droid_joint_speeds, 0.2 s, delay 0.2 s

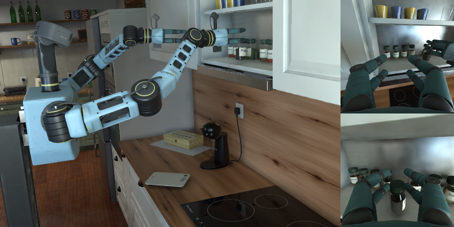R joints 98 9 -54 52 -150 41 -57, 771 -59 1635, 97 24 1, 24 -97 0, 27, tips 19 -22 131, 19 21 131, -19 23 131, -19 -23 131. L joints 118 49 -79 103 -129 57 -34, 615 154 1640, 98 -20 -7, -20 -98 0, 42, tips 19 29 131, 19 -29 131, -19 -29 131, -19 29 131. Torso joints 925. Camera 73 -1415 1687, 28 93 -22, 95 -30 -6

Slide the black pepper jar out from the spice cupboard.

[0.00, -0.09, -0.03, -0.01, -0.06, 0.01, 0.08, 0.75, 0.000, 0.000, 0.000, 0.000, 0.000, 0.000, 0.000, 0.000, 0.000, 0.000, 0.005, -0.005, 0.00, 0.00, 0.00, 0.00, 0.00, 0.00, 0.00, 0.63, 0.000, 0.000, 0.000, 0.000, 0.000, 0.000, 0.000, 0.000, 0.000, 0.000, 0.000, 0.000, 0.000]
